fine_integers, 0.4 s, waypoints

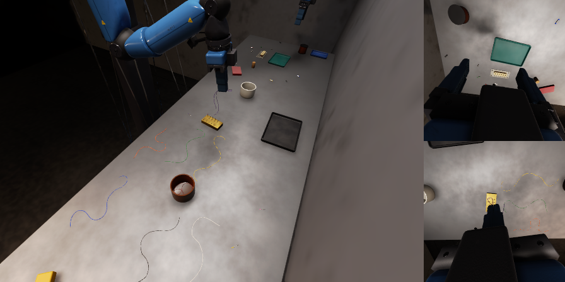R 437 -141 1050, 17 3 -99, 14 -99 -1, 0. L 517 655 1061, 0 0 -100, 0 -100 0, 94. Base. Camera 648 -638 1399, -29 60 -75, 88 47 4
43717,-14086,104987,-31046,-2246,-2632,0,51742,65527,106105,-31410,0,10,9400,0,0,0

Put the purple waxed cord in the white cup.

45600,649,104905,-30802,-2257,-1649,0,51744,65534,106091,-31417,0,5,9400,-7,-4,2
